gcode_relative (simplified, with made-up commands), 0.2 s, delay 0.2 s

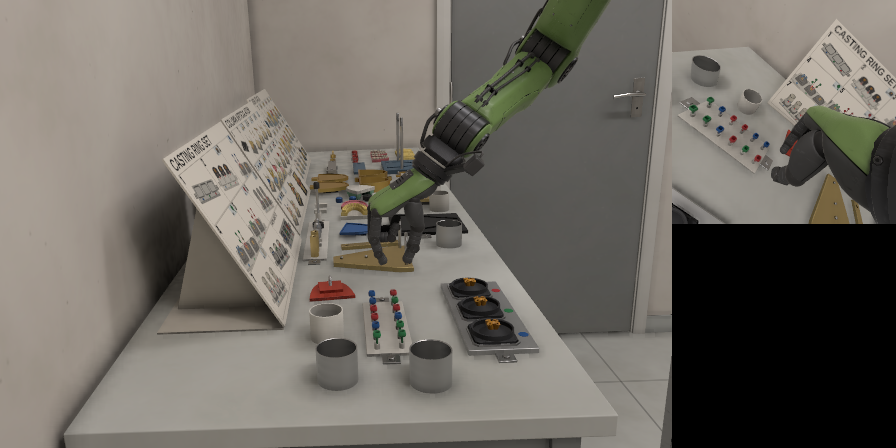R 337 -412 80, -1 -5 -100, 81 -59 2, 13, tips 15 26 125, 15 64 126, 6 43 74, -10 40 66. Base. Camera 985 229 406, -61 -74 -28, -76 65 -4

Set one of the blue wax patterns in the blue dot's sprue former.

G91 G1 X8.8 Y-0.7 Z1.1 A0.7 B-0.2 C-2.2 S6.1
M100 (thumb) 0.0 0.5 0.2
M100 (index) -0.7 2.0 0.1
M100 (middle) 0.1 -0.1 -0.9
M100 (ring) 0.0 0.2 0.8
